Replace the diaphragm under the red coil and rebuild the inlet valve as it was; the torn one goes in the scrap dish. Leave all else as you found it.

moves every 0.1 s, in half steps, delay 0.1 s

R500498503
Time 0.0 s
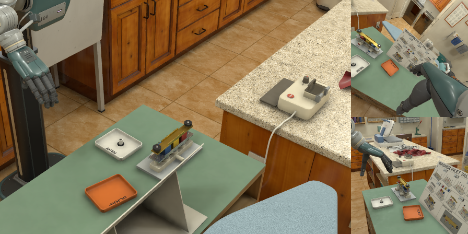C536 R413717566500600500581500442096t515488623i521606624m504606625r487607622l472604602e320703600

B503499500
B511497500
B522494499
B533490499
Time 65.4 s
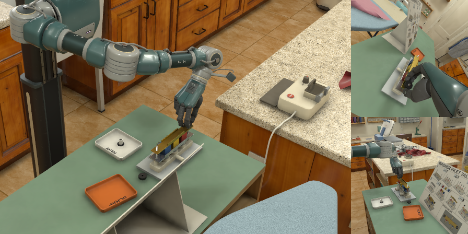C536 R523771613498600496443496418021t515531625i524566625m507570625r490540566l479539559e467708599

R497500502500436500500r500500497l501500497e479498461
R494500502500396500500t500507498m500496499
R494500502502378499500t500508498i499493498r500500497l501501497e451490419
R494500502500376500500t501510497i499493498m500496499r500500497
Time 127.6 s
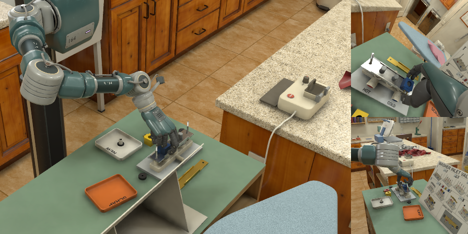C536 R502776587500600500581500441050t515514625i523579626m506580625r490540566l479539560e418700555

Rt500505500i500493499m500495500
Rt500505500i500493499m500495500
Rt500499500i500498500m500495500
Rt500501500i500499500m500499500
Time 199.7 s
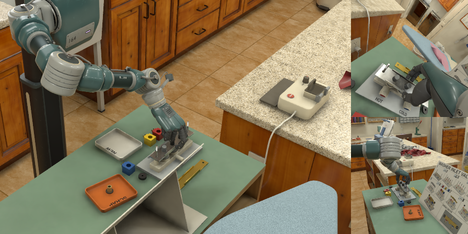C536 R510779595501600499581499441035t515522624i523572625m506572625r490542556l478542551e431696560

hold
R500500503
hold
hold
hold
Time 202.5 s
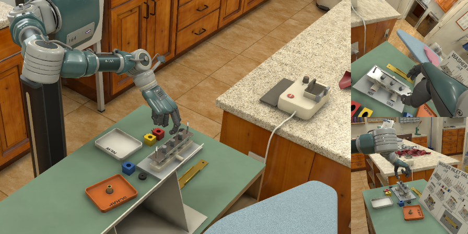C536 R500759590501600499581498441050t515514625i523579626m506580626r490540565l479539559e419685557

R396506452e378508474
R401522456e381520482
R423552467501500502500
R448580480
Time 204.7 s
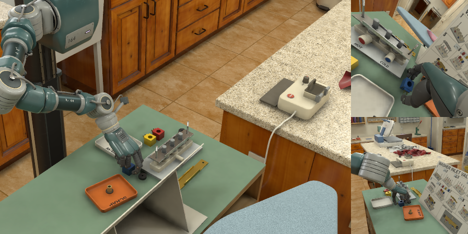C536 R474792578500600500582500442051t515514625i523579626m506580626r490541566l479539559e393705550

Rt500504500i500497500m500497500
Rt500506500i500495500m500495500
Ri500495500m500495500
Rt500505500i500494500m500494500
Rt500504500i500494500m500494500
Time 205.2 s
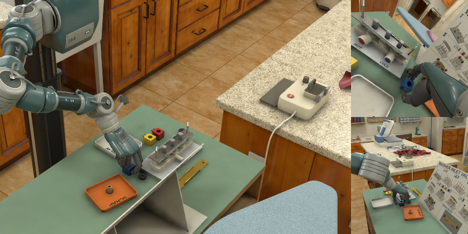C536 R474792577500600500582500442042t515518625i523575626m506576626r490541566l479539559e393705550

Rt500499500i500499500m500494500
Rt501504499i500498499m500499499
Rt501511498i500496499m500498498r500500498l500500498
Rt501517497i499493499m500496498r500500497
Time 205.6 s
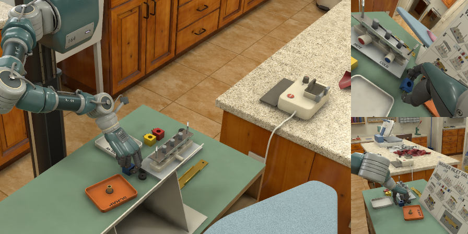C536 R474792577500600500582500442039t515518625i524572626m506572626r490541566l479539559e393705550

Rm500494498l501500497
R500496503i499491498m500493498r500500497
R500480503r500500497l501501498
R500460503l500500498
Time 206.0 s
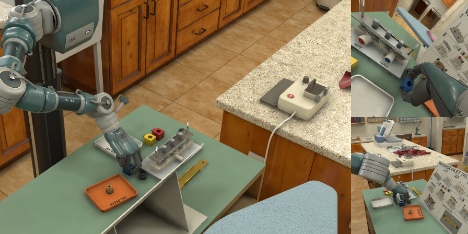C536 R474791578500600500582500442036t515521624i523572626m506573625r491540563l479540557e393705550

R500426503r499500497l500500498
R502400503
R512386508r500501497l500501498e486440501
R526390513e504440502
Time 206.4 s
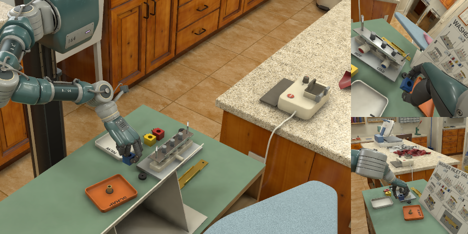C536 R474778577500600500582500442036t515521624i524572625m506572625r490540559l479540554e388699550

R557414521500500500500e548452506
R585444530500502500500r499501498l500501498e586466508
R601472534e609478515
R600494536500502500500e605490519
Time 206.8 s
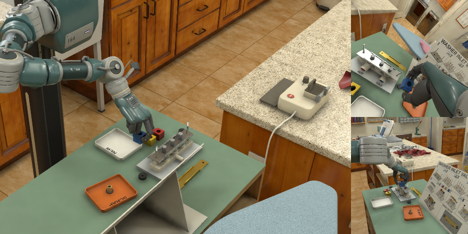C536 R485760581500600500581500442036t515521624i524572625m506572625r490541557l479541552e398688551

R575518527
R545536518
R519544508
R505542503
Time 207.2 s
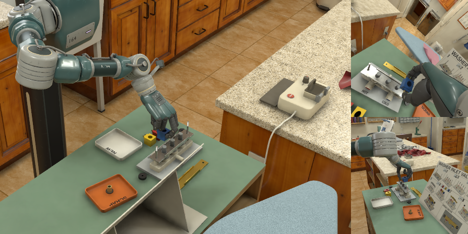C536 R502762587500600500581500441036t515521624i524572625m506572625r490542556l478542551e416689555

R500526503
R501510504
hold
R500500503
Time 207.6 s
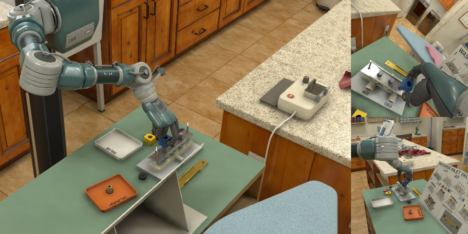C536 R502768587500600500581500441036t515521624i524572625m506572625r490542556l478542551e418693555

hold
hold
hold
hold
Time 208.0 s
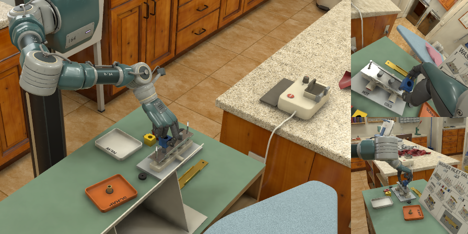C536 R502768587500600500581500441036t515521624i524572625m506572625r490542556l478542551e418693555

hold
R498502504
R498506504500502500500
R497510502t502515497r500501500
R497510502502502499500
R497510502
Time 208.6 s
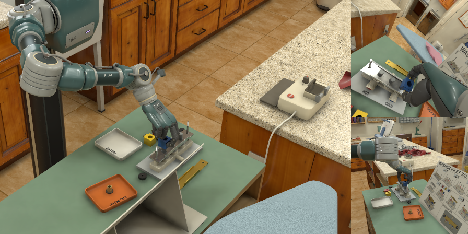C536 R502770587500600500580500440036t515521624i524572625m506572625r490542556l478542551e418694555

R497510502
R500510503
R500512503e503500500
R500512503501500502500
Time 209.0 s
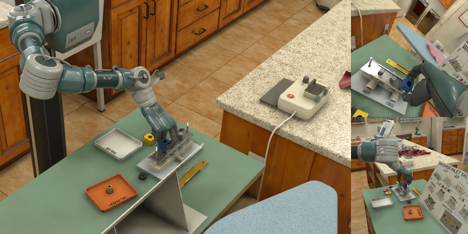C536 R502773587501600501580500440036t515521624i524572625m506572625r490543556l478542551e418695555

R500510503
R500510503
R500510503
R500508503
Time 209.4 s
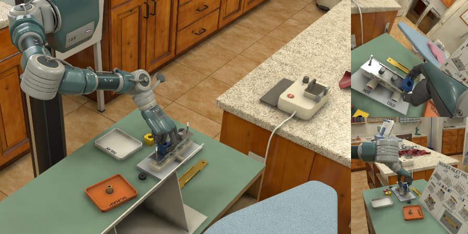C536 R502775587500600501580501440036t515521624i524572625m506572625r490543556l478542551e419696555

R498506504
hold
hold
R500500503
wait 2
Rt501509498i500495499m500497499
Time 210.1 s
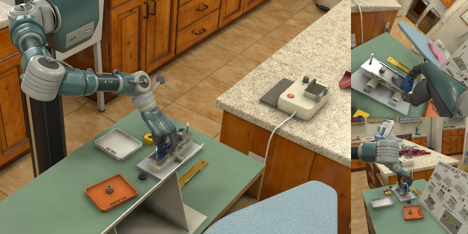C536 R502776587500600501580501440037t515520624i524572625m506572625r490543556l478542551e419697555

Rt500502500i500499500m500499500
Rt500499500i500501500m500501500
Rt500499500i500502500m500502500
Rt500498500i500502500m500502500
Rt500498500i500503500m500503500
Rt500496500i500504500m500504500r500499502l500499502
Rt500497500r500499504l501497503
Rr500497505l501498505
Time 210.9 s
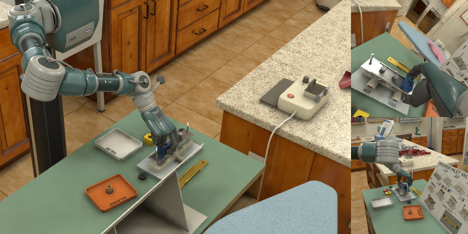C536 R502776587500600501580501440046t515516625i524577625m506577625r490542557l478541552e419697555

Rr500499506
R500492503l500500502
R500476503r500501503l500500502
R498454504t500499500i500502500m500502500r500500502
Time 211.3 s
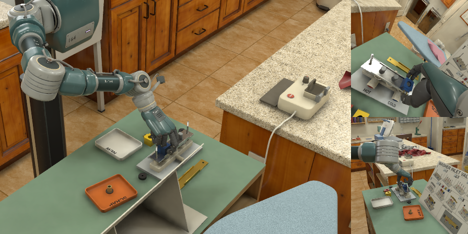C536 R502775587500600501580501440048t515515624i524578625m506578625r490540563l478539556e419697555

R496430511r500500502l500500502e490462500
R491424527e494456502
R479446560r500500501l501500502e512472508
R467476587e527486512
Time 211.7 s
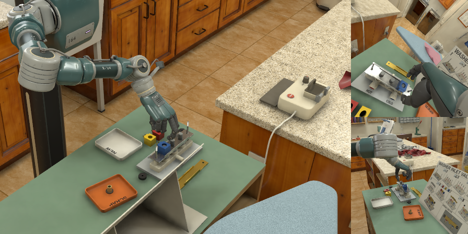C536 R500762590500600501580501440051t514514625i524580625m506580625r490540565l478539558e417690555

R460496604497498500500e546496520
R461516602e557510524
R467550585498498501500e557536524
R478580556e549552520
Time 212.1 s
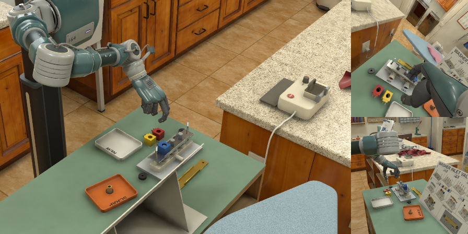C536 R493763610501600500580499441051t514514625i524580625m506580625r490540566l479539560e426688559

R488596527
R496590508
R497572502
R498542501
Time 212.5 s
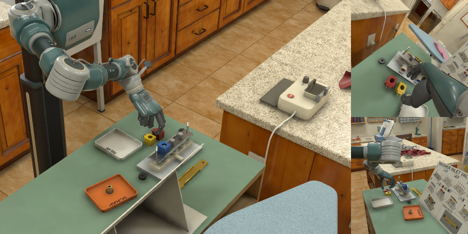C536 R491782615500600500581500441051t514514625i524580625m506580625r490540566l479539560e433701562

R500520503
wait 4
R500500503
hold
hold
hold
R498512504
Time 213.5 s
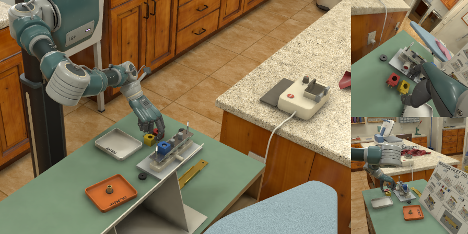C536 R490786615500600500581500441051t514514625i524580625m506580625r490540566l479539560e434705562

R497524505500498500500
R495526504
R497522502
hold
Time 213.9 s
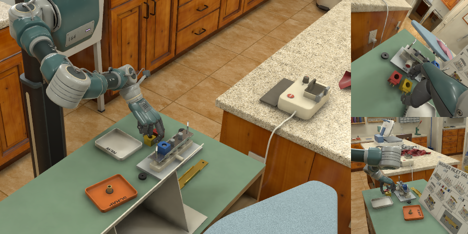C536 R490790616500600500581500442051t514514625i524580625m506580625r490540566l479539560e434708563

R500504503
hold
Rt501505500i500495500m500495500
hold
Rt500505500i500495500m500495500
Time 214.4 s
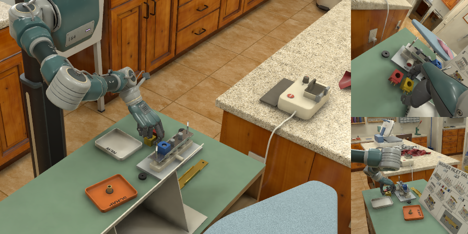C536 R490791615500600500581500442050t515514625i524579625m506579625r490540566l479539560e433709563

Rt500504500i500495500m500495500
Rt500504500i500495500m500495500
Rt500499500i500499500m500495500
Rt500504499i499499499m500500499
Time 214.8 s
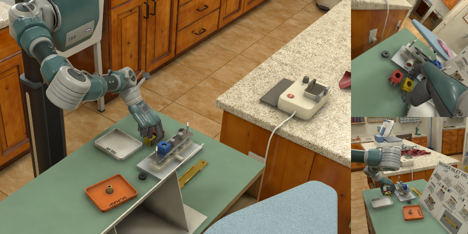C536 R490791615500600500581500442039t515519625i524573626m506573625r490540566l479539560e433709563

Rt501510498i499496499m500498499r500500498l500500498
Rt501516497i499493499m500496499r500500497
Rm500494498l501500497
R500490503i499492498m499493498r500500497
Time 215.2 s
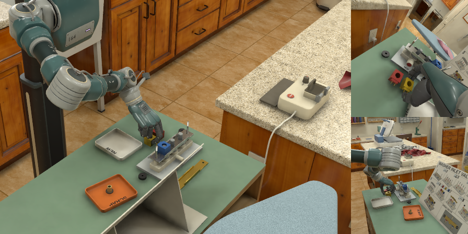C536 R490791615500600500581500442037t515521624i524573625m507573625r490540564l479539558e433709563

R500474503r500500497l501501497
R501446502e499458496
R501414502t501514498i500492499r500500497l500500498
R509398493l500500498
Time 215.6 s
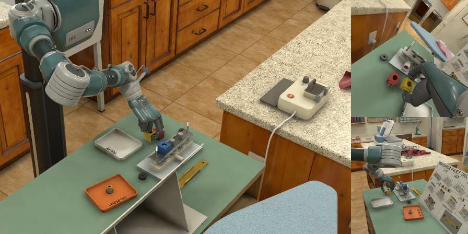C536 R490784615500600500581500442036t515521624i523572625m506572625r490540561l479540555e433705562

R524404476t501514497r500501497l500500498
R544428455e473446488
R563460435r500501498l500501498e478464492
R569486430498502501500e488486494
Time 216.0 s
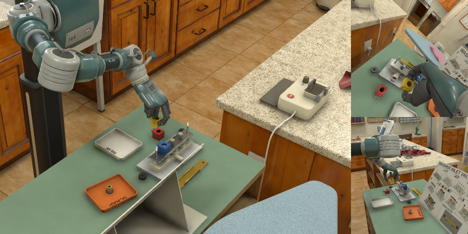C536 R497766608500600500581500442036t515521624i524572625m506572625r490541558l479540553e429693560

R562496436e496498498
R542506456r499501499l500501499e500504500
R523514477
R508516494
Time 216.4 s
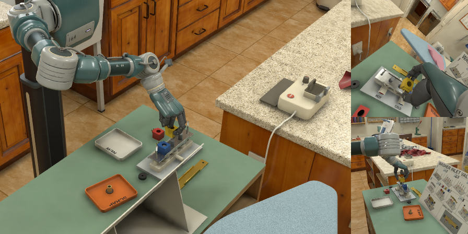C536 R508766596499600500581501441036t515521624i524572625m506572625r490542557l478541551e428691559

R503510500
R500504503
hold
hold
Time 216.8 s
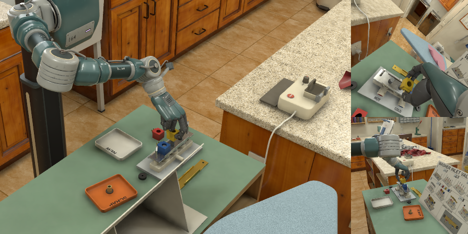C536 R509768596500600500581500441036t515521624i524572625m506572625r490542556l478542551e428692559

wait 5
R500502503
R500506503502500499500
R500510503
R500510503502500499500
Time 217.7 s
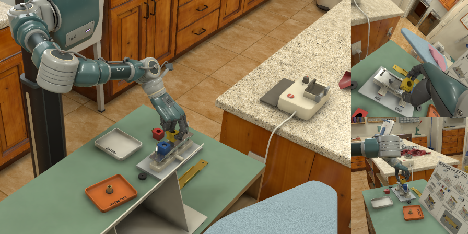C536 R509769596500600500581500441036t515521624i524572625m506572625r490542556l478542551e428693559

R498510504
R498510504500498497500
R498510504
R498512501502500499500
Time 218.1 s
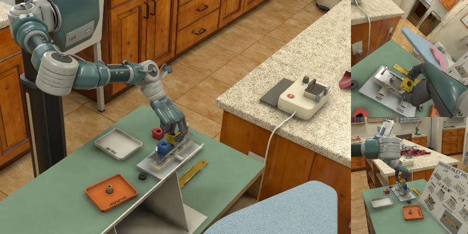C536 R508772596501600501581500442036t515521624i524572625m506572625r490542556l478542551e427695559

R500512503
R500510503
R500510503
R500510503
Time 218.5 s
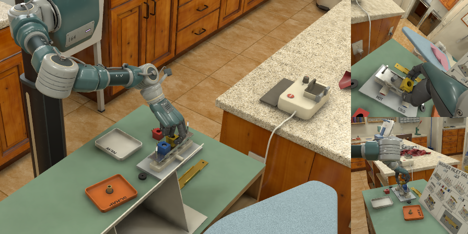C536 R508774596501600502581500441036t515521624i524572625m506572625r490542556l478542551e427697559

R500508503
R500506503
hold
hold
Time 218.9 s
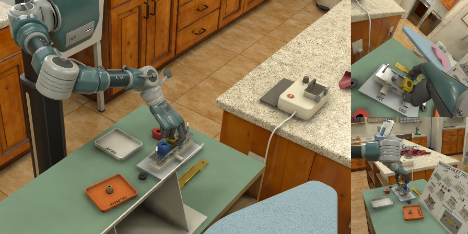C536 R508776596501600502581500441036t515521624i524572625m506572625r490542556l478542551e427698559

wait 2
R500500503t500508499i499496499m500497499
Rt500501500i500499500m500499500
Rt500499500i500501500m500501500
Rt500499500i500502500m500502500
Rt500499500i500502500m500502500
Rt500498500i500503500m500503500
Rt500496500i500504500m500503500
Ri500503500
Rt500498500i500502500m500502500r500498503l500499501
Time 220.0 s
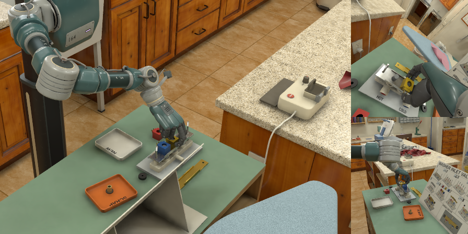C536 R508776596501600502581500441044t515517624i524576625m506576625r490542556l478542551e427698559

Rr500499506l501498505
R500492503r500500505l500499504
R500474503r500500503l500499503
R499450506t500499500i500502500m500502500r500500502l501498503e497464500
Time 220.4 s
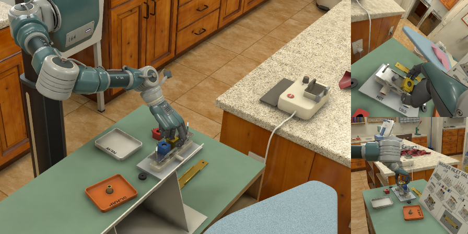C536 R508776596501600502581500441048t515515624i524578625m506578625r490541561l478540555e427698559

R496428511r500500502l501498503
R489426531r500500502
R476450563498500501500r500500502
R465478591r500500502l500501501e539486523
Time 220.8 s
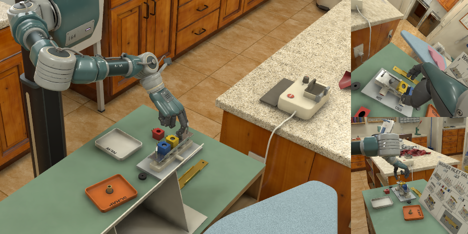C536 R507763598502600502581500441050t514514624i524580625m506580625r490541563l479538558e427690559

R459498606497500502500r500500502e555498531
R461522599l500501501e561512538
R470554578500502503500
R479582550
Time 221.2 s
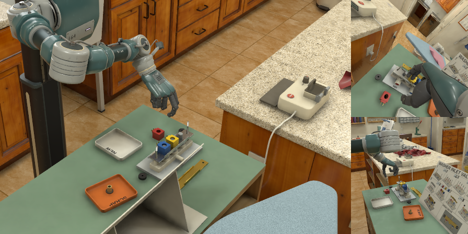C536 R500762618501600500581499441051t514514624i524580625m506580625r490541566l478539559e437689564

R489594524
R496590508e517554515
R498568504e508536507
R500540503
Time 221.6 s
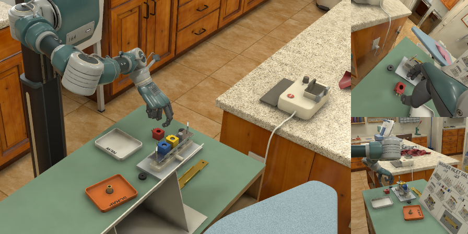C536 R497780624500600500580501440051t515514624i524580625m506580625r490541566l478539559e443702569

R500518503
R500506503
hold
R500500503
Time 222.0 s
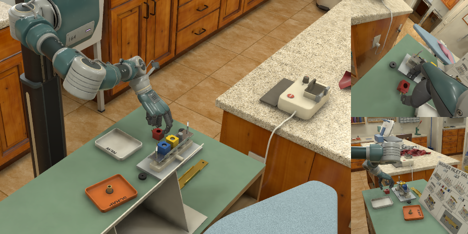C536 R497786624500600500580500440051t515514624i524580625m506580625r490541566l478539559e444705570

hold
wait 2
R498510501498498501500
R500522500498496501500
R500528503
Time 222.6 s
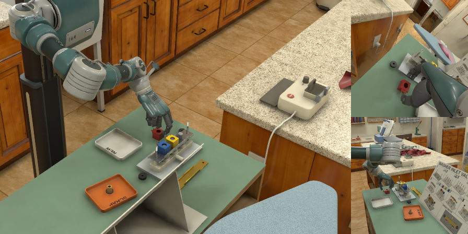C536 R497787624499600500581500441051t515514624i524580625m506580625r490541566l478539559e444705570

R500522503
R500512503
hold
hold
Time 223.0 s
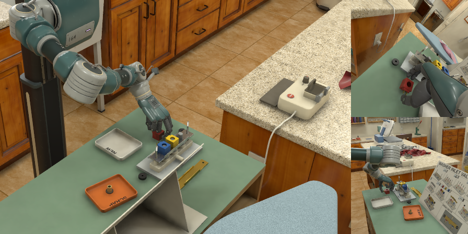C536 R497791624499600500581500442051t515514624i524580625m506580625r490541566l478539559e444709570

R500500503t500503500i500497500m500498500
Rt500505500i500495500m500496500
Ri500495500m500496500
Rt500505500i500495500m500496500
Rt500504500i500495500m500496500
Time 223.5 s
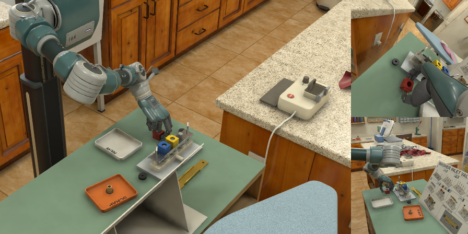C536 R497791624499600500581500442042t515518624i524575625m506576625r490541566l478539559e444709570

Rt500504500i500495500m500496500
Rt500499500i499500500m500496500
Rt501503500i500498500m500499500
Rt501510498i499496499m500498499r500500498l501500499
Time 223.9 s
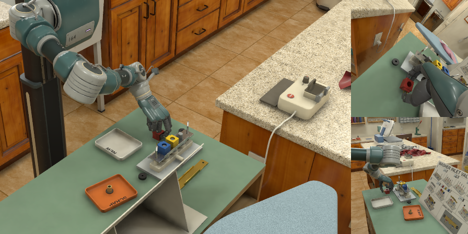C536 R497791624499600500581500442040t514518625i524573626m506573625r490541566l478539559e444709570

Rt501516497i500493499m500496499r500500497l501500497
R500496503t501516497i499492498m500495498
R500482503i499491498m500493498r500500497
R500462503r500500497l501501498e498472494
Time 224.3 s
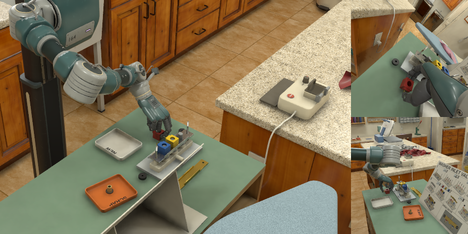C536 R497791624499600500581501442036t515521624i524572626m506573625r490541563l479539557e444709570

R501430502499500498500l501501498e494452489
R503406498r500500497l500501498e489436486
R516400485500500500500
R532412467r500501497l500500498
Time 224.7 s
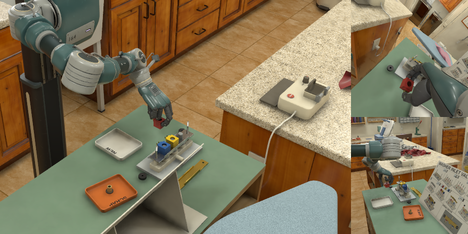C536 R498776623500600500581500442036t514521624i524572625m506572625r490541560l479540554e443700568

R553444445e475458484
R568474431500502500500r500501498l500501498e480478488
R565492433e485492491
R552500446r500501498
